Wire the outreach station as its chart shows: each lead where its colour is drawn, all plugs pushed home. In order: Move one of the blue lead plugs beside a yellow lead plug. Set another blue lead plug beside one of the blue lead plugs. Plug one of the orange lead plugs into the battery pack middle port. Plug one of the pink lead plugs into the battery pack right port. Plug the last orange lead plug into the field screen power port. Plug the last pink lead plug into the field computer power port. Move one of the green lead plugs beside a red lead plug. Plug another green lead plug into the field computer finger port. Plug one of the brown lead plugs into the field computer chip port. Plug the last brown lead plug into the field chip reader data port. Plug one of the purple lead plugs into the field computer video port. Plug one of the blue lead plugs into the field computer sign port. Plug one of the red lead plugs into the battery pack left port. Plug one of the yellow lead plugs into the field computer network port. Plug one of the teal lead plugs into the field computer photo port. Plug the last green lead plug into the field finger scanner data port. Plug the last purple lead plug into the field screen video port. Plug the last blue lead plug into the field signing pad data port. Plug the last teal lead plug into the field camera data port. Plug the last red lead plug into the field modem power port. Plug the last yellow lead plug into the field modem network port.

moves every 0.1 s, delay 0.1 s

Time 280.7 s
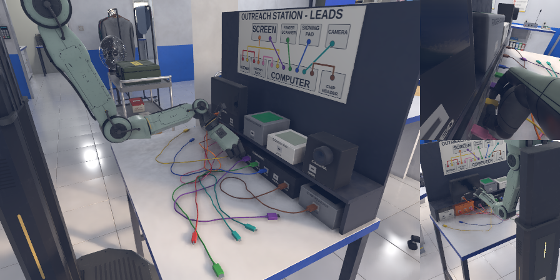C524 R528632503542587524546502411002t520541628i524571631m508555576r486552567e412585473

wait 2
R505501507
R505502507
R505502508
R505502508
R506502508
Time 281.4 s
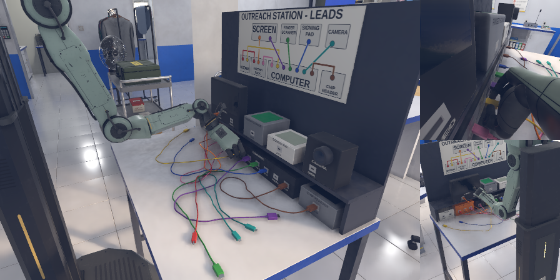C524 R529632504542587524546502411003t520541628i524571631m508555576r486552567e413585473

hold
R507502508
R507502508
R507502507
hold
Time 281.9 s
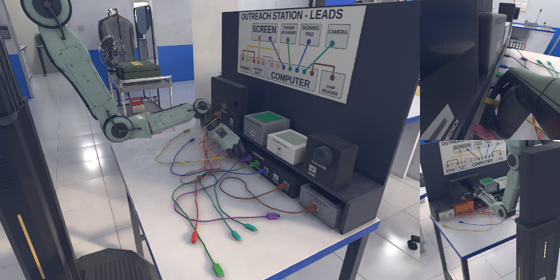C524 R529632504542587524546503411003t521541628i524571631m508555576r486552567e413585474

hold
hold
hold
R503501504
R501501502
R500501501
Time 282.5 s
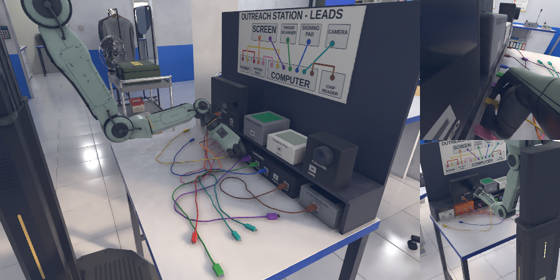C524 R529632504542587525546503411003t521541628i524571631m508555576r486552567e413585474

hold
hold
R501501502501500501500t502511495i502488494
R500500502502500502500t499500500i500499500
R500500502502499502500t500499500i500501500
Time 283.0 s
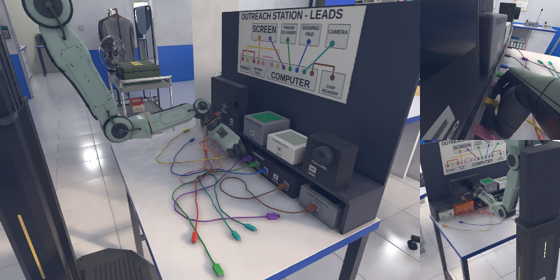C524 R529632504542587525546503411003t521541628i524571631m508555576r486552567e413585473

R500499501502499501500
R497492499501500501500t501498500i500501500
R495484495500501501500
R494482486498503500500t500497500i500502499
R495484475497506500500t500498500i499503499m500499505r500498504
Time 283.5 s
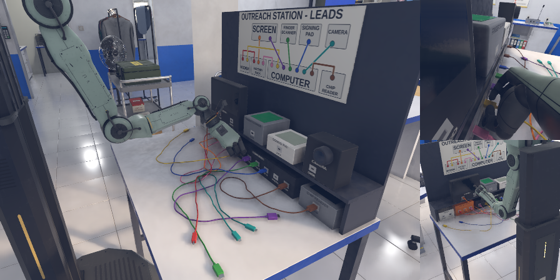C524 R528628504540587527546506411006t521539628i524573632m508555576r486552567e412586472

R497487465496509501500t501499500i500503499m500498508r500497507
R497490457495513501500m500498509r500497508
R497495454497516500500m500499508r500499507
R497499455498517500500m500500506r500500505
R497501457499518501500i500499500r500500504
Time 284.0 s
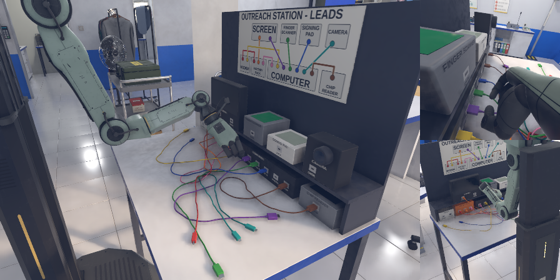C524 R526621483544589513527501404008t522537628i524576630m508552586r486548576e411586469

R497502458499518501500
R498502458499518500500m500500501
R498502458499518500500
R498502458500518500500
R497502458500518500500
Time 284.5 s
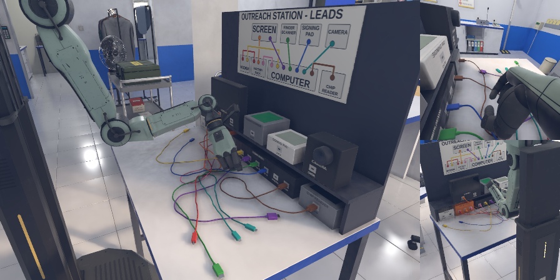C524 R524622458545589497494500400007t522537628i524575631m508552589r486548580e415585467

R496502460499518500500
R496504463499518501500
R495505466499518501500
R493506468499518500500
R492506469500518500500
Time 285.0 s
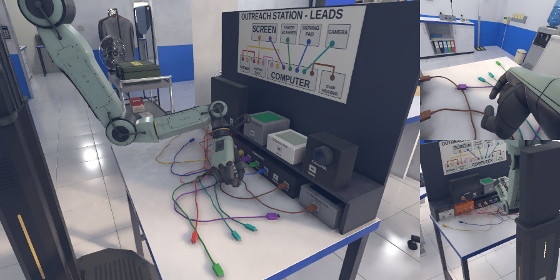C524 R522624436541589482460500408007t522537628i524575631m508552589r486548580e422583463

R492506469500517501500
R493506470499517500500
R492507470499518500500
R492506470500518500500
R492506470500517501500
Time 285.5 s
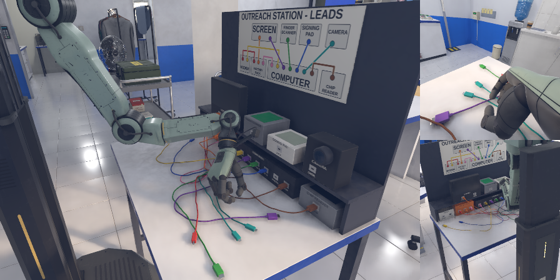C524 R517628418533589469432500427007t522537628i524575631m508552589r486548580e430580459

R493506470500517501500
R493506471500517500500
R494505477500513500500
R496503485500509500500
R498501492500505500500
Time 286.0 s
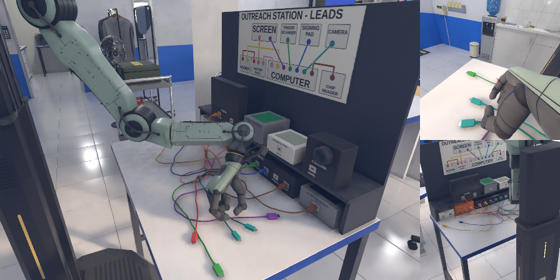C524 R513631403523589461413500450007t522537628i524575631m508552589r486548580e440574452

hold
hold
hold
R504505492500497500500
R507510485500495500500
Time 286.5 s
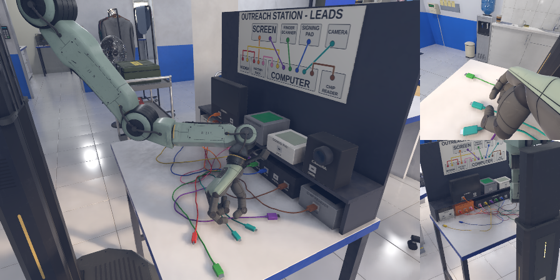C524 R512632400520589460410500455007t522537628i524575631m508552589r486548580e441573451

R507515486500496500500
R504517491500497500500
R498511494
R494504495
R491501495t500500501
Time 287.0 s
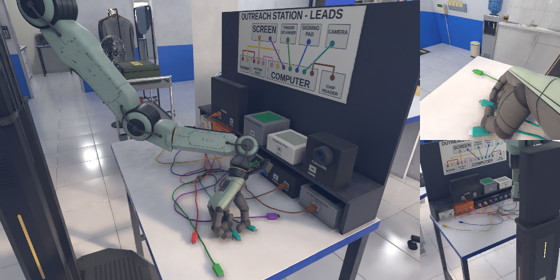C524 R514639393522589461413500450007t522537628i524575631m508552589r486548580e443572449

R491502496
R495504497
R499505499
R500504500
hold
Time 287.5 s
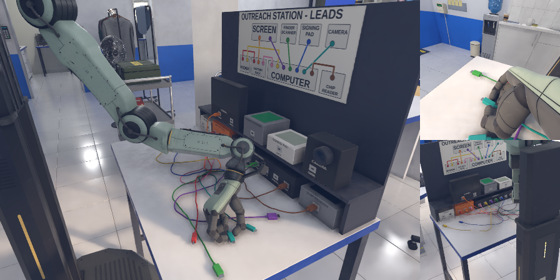C524 R511640392523589461413500450007t523538628i524575631m508552589r486548580e440574448

hold
Rt499502500i500497500
R500502500t499503500i500495500
hold
Rt500503500i501495500
Rt500502499i501497498
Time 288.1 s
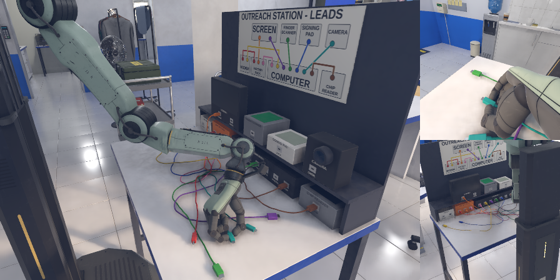C524 R511640392523589461413500450003t522539628i524572631m508552589r486548580e440574448

R499500500t501511495i502489494m500500497r500501497
R498493502500499500500t502519490i503482489m500500496r500500496
R498485503500497500500t503519490i504482489
R498483507500493500500t502516493i502484492m500500496r500500497
R499483510500489500500t502513494i501486492m500500496r500500497
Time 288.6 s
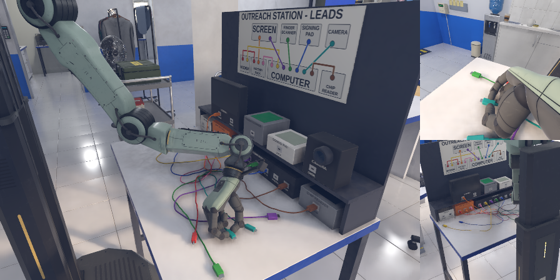C524 R510637393523589462415500448000t522542627i526570630m508552586r486548576e438576449

R505487515499485500500t503516493i503484491m500500496r500500497
R513490519499483500500t503518491i501482489m500500496r500501497
R519492521500482500500t504518491m500500496r500501497
R521492521500482500500t503514493i503486491r500501497
R520493521500482500500t502509496i501490494m500500497r500501497
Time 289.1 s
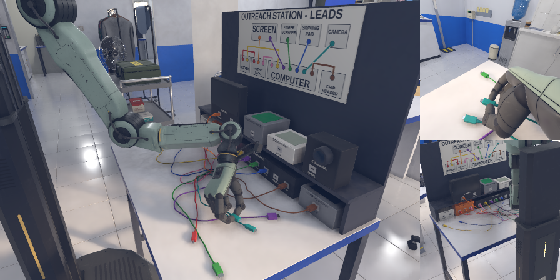C524 R516630402533589470433500426000t522542628i525569631m508552579r486549571e429580453

R518495521500482499500m500501497r500501497
R514496522500482499500r500501498
R510497521500482500500t503511495i503488493m500502499r500502499
R508498521500481500500t503514493i503486491
R507499521500482499500t503516492i503484490
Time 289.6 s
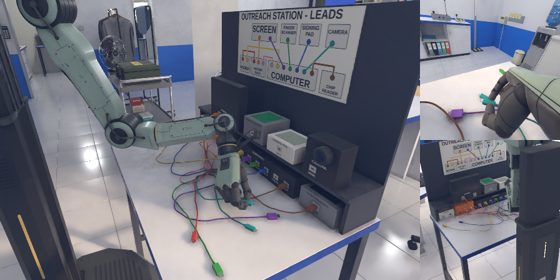C524 R525627414541590483462499407001t522542628i524569631m508554576r486551567e424583457

R506500522501482499500t503518490i503482488
R506500522501482499500i503482489
R506499521500482499500i502482488
R506500521500482500500t504520489i504480487
R508500522501482500500t505521488i505479485
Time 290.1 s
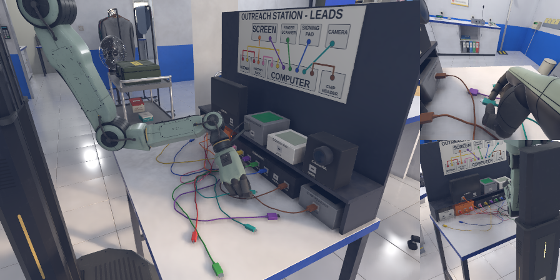C524 R529627427545589498497500400001t522542628i524569631m508555576r486552567e415586458

R510501523501481499500t504519490i504481487
R515503525501481499500t505521488i505479485
R520505527502483499500t504521488i505479486
R523506526503485499500
R524507523502488499500i505479486
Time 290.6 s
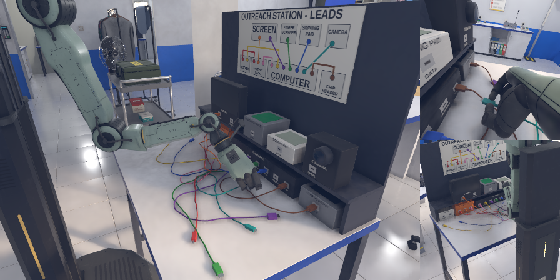C524 R535628440543589513528501404001t523542628i524569631m508555576r486552567e413586458

R522507518501493499500
R519506513
R511504506
R503501502501500500500
R500499500t503520489i504481487
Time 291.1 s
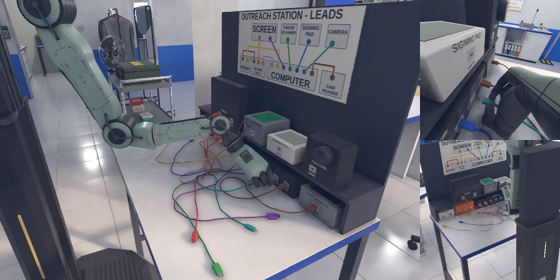C524 R547632450541588522542502409001t523542628i524569631m508555576r486552567e421584460

Rt502516492i503484490m500500499r500500499
Rt502511495i502488493m500500498r500501498
Rt502508496i500490494r500500499
Rm501500500
Rm500500501
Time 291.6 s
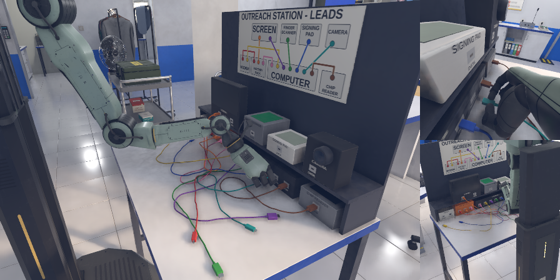C524 R547631450541588522542503409001t523542628i525569631m508555574r486553566e421584460

hold
R502501501499499501500
R507501503498497503500
R510501504
R509500504499499501500
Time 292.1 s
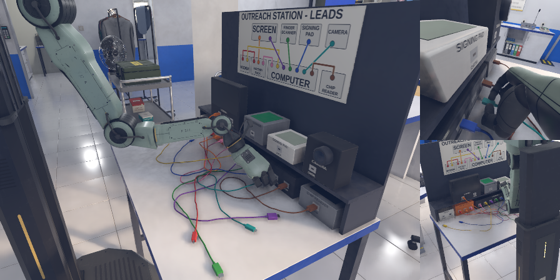C524 R548632451540589522544503410002t523541628i525569630m508555575r486552566e423583460

R506500503
R505499502
R503500502
R503500502t502511496i501490494r500500501
R503499502t503513494i502488492m500499501
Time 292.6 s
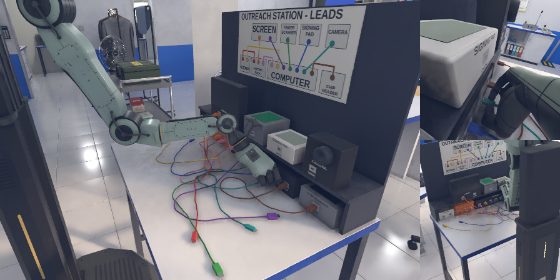C524 R552632452538590521545502411002t523541628i525569630m508555575r486552566e427581460

Rt503515493i503485491
Rt504518491i504483490
Rt504520490i504482488
Rt504522488i505480487
hold
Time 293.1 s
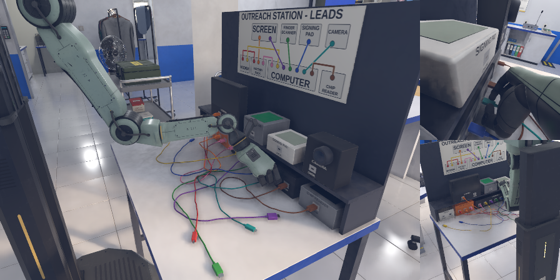C524 R552632452538590522545502411001t523541628i524569630m508554576r486552567e427581460

R504499502
hold
R505499502
R505499503
R505498503
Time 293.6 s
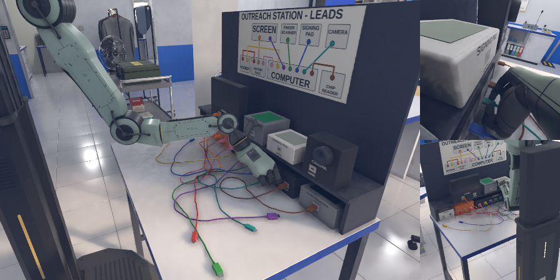C524 R552632453538590521545502411001t522541628i524569630m508554576r486552567e427581460

R506498504
hold
R506498504
hold
hold
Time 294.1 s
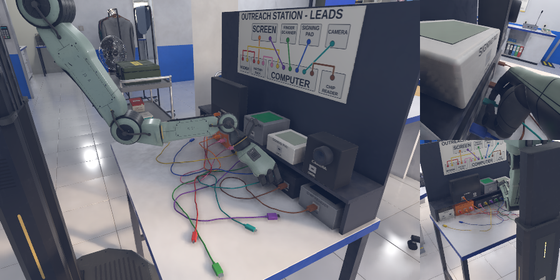C524 R552632453538590521545502411001t522542628i524569630m508554576r486552567e428581461

hold
hold
hold
hold
R506499504
R507499504
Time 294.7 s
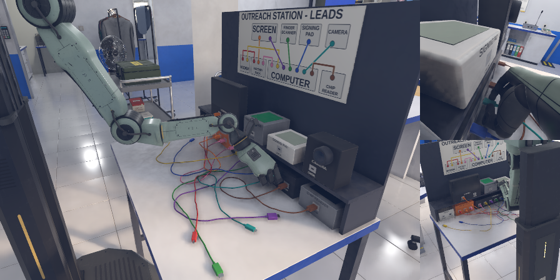C524 R553632453538590521545502411001t522542628i524569630m508554576r486552567e428581461

R508499505
hold
R507499505
hold
R507499505t504521488
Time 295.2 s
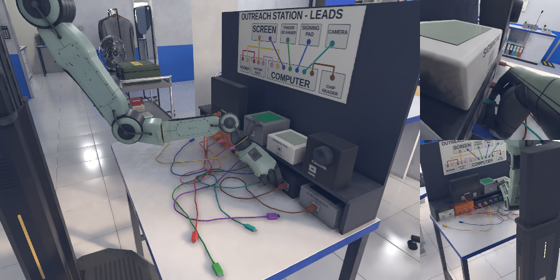C524 R553632453538590521545502411001t521542628i524569630m508554576r486552567e429580461

hold
R504499503
R501499501
R501499500
hold
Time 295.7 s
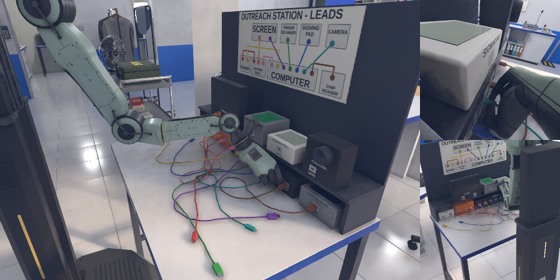C524 R553632453538590522545502411000t521542627i524570631m508554576r486552567e428581461

R501499501
hold
Rt503516492i503483490
R501499502502500501500t501506497i501494497
R501499502503500502500t499500500i499500500
R501499503503499502500t499499500i498501500
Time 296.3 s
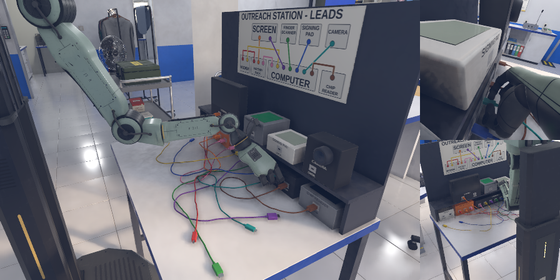C524 R553632453538590523544504411000t522542628i527570631m508554576r486552567e429581461

R500498502502499501500t500499500i499501500
R496491500501500500500t501498500
R492485497500501500500t500496500i499502499
R490486491499504500500t500497500
R489491485498508499500t500499500i499503499m500499502r500499502
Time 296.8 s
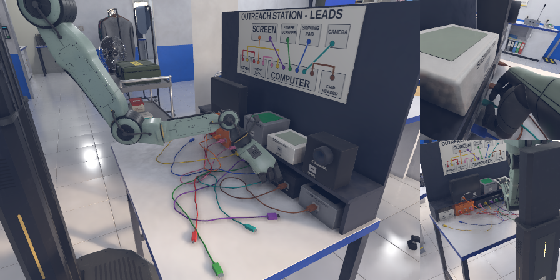C524 R552628453536590525544507411005t521539628i524573631m508554576r486552567e428581460

R487495479497512498500t501500501i500502500m500499507r500497507
R484498474496515498500r500497508
R482499471496517498500m500500507r500498508
R480500471498517499500m500500507r500499506
R480502471499517500500m500500506
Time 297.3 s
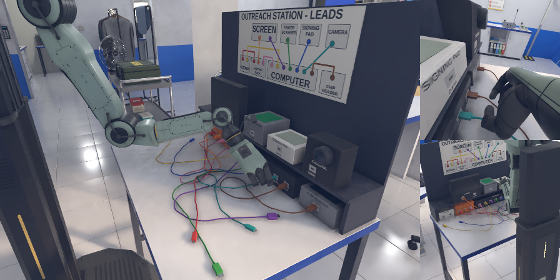C524 R544625440544589511522501402007t522538629i524575631m508553583r486549575e422583459

R481503471499518500500
R480503471499518500500r500500501
R480503471500518500500m500500501
R480503470500518501500
R480504470499518501500
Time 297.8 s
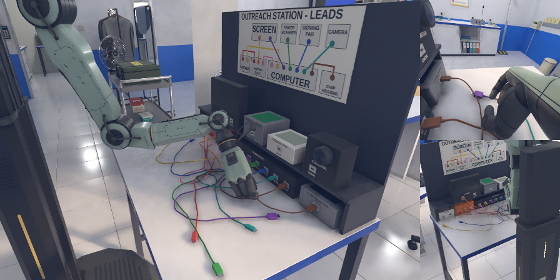C524 R533626424546589495489501401007t522538629i524575631m508552589r486548579e420584458

R481504471499518501500
R481503471500518501500
R481502471500518500500
R480503471500518500500
R480503471500518501500
